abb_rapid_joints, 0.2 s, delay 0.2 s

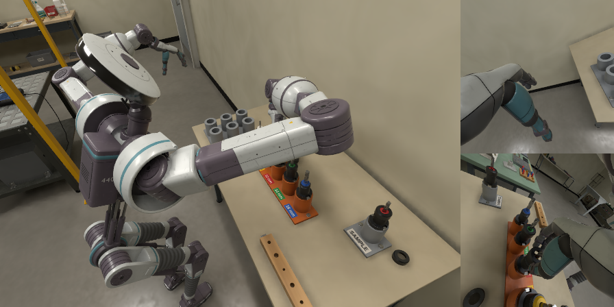R joints 142 41 -116 108 116 -109 -158, 601 -233 183, 0 0 -100, -76 -65 0, 40, tips 22 28 153, 34 88 155, 9 88 154. L joints 98 96 -49 110 88 -70 16, 603 587 330, 0 0 -100, -100 0 0, 119, tips 22 14 152, 30 -130 154, 6 -130 154. Torso joints 386. Camera -47 -740 916, 44 59 -68, 74 -66 -10
T_ROB_R: MoveAbsJ [142.2,41.0,-116.3,108.3,115.5,-108.6,-158.3], vmax, fine, tool0;
T_ROB_R: g_MoveTo 40.1;
T_ROB_R: Set_thumb [21.8,27.6,153.1];
T_ROB_R: Set_index [34.2,88.3,154.7];
T_ROB_R: Set_middle [8.7,88.1,154.2];
T_ROB_L: MoveAbsJ [97.5,95.9,-48.9,109.8,88.4,-70.3,16.3], vmax, fine, tool0;
T_ROB_L: g_MoveTo 119.0;
T_ROB_L: Set_thumb [21.6,13.5,151.9];
T_ROB_L: Set_index [29.9,-129.7,153.6];
T_ROB_L: Set_middle [5.8,-130.2,154.5];
Set_torso [386.0];

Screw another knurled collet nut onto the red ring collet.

T_ROB_R: MoveAbsJ [140.9,41.1,-116.8,108.0,115.0,-106.7,-156.8], vmax, fine, tool0;
T_ROB_R: g_MoveTo 25.2;
T_ROB_R: Set_thumb [23.9,58.5,144.8];
T_ROB_R: Set_index [32.0,71.9,150.8];
T_ROB_R: Set_middle [8.0,72.6,149.3];
T_ROB_L: MoveAbsJ [97.5,95.9,-49.0,109.8,88.4,-70.2,16.3], vmax, fine, tool0;
